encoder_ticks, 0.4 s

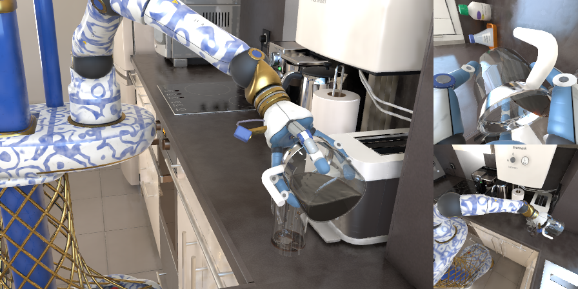R joints 85 51 42 79 -106 33 -59, 393 -680 180, 22 -81 -54, 38 58 -71, 97, tips 0 -59 147, 48 27 146, -48 28 146. Torso joints 589. Camera 54 -1245 495, 26 89 -38, 96 -27 2
3010,2632,2522,2948,840,2420,1379,97,0,-59,147,48,27,146,-48,28,146,589

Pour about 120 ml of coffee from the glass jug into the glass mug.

3010,2626,2514,2983,722,2431,1494,83,0,-24,141,1,1,130,-1,1,129,589
